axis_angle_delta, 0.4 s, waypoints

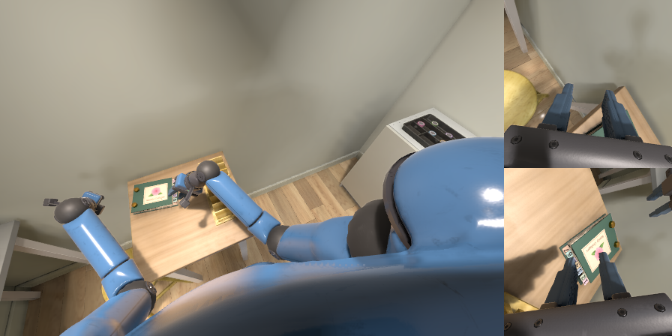R 508 138 948, 24 66 -71, 25 66 70, 32. L 595 450 920, 56 26 -78, 70 -65 28, 42. Base. Camera 95 -25 1620, 52 -20 -83, -36 -93 0

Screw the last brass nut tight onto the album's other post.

right rotation: 0.25 0.85 0.47 0.2
left position: 0.1 0.2 0.0; rotation: 0.84 0.14 0.53 0.2
base: 0.0 0.0 0.0
